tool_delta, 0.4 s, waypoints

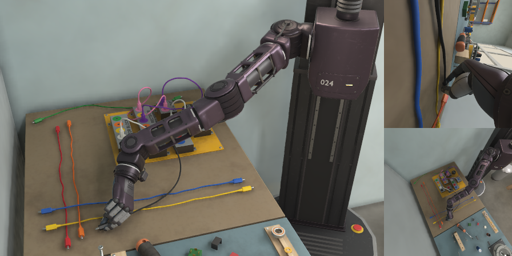R -216 823 841, -68 62 -41, 49 -3 -87, 0, tips 12 31 103, 13 50 105, 6 37 56, -8 34 51, -18 34 46. Base. Camera 829, -1 55 84, 100 1 0

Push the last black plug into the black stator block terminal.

R490498491500500500501t503523490i505474487m500500496r500501497l500501497 B500500500
